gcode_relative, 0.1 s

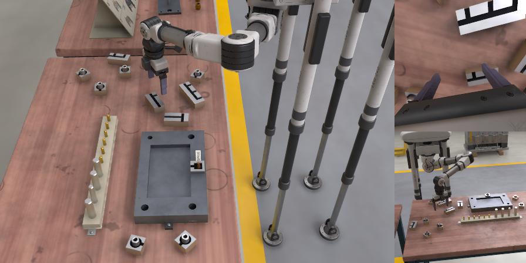R 623 58 904, 0 0 -100, -42 91 0, 98. Base. Camera 562 1334 1895, -4 -71 -70, -100 7 -1

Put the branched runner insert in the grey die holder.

G91 G1 X1.6 Y8.9 Z5.0
